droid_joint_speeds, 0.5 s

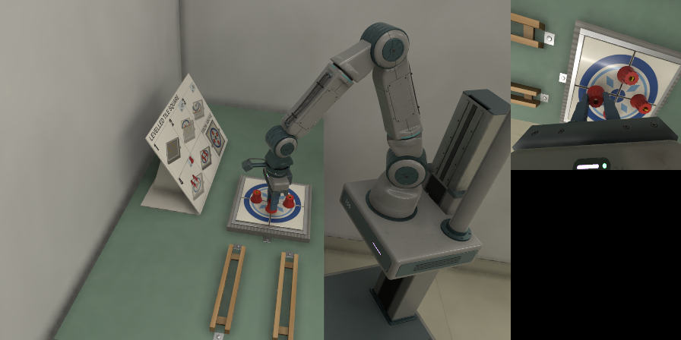R joints 31 20 28 124 -15 39 -169, 457 -42 76, 1 0 -100, -5 -100 0, 26. Torso joints 499. Base. Camera 809 797 915, -26 -74 -62, -96 27 7

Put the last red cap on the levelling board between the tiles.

[-0.11, 0.03, -0.13, 0.01, 0.02, -0.06, 0.41, 0.87, 0.000, 0.000, 0.000, 0.000]
